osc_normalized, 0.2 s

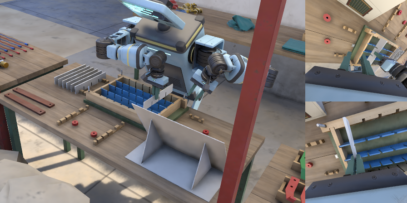R 354 128 112, 0 0 -100, -1 -100 0, 4. L 369 348 208, 0 -43 -90, 19 -88 43, 30. Base. Camera 1591 933 960, -72 -47 -51, -58 81 5

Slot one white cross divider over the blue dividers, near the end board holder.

[-0.001, 0.018, -0.079, 0.000, 0.000, 0.000, 0.99, 0.000, 0.000, 0.000, 0.000, 0.000, 0.000, 0.45, 0.000, 0.000, 0.000]
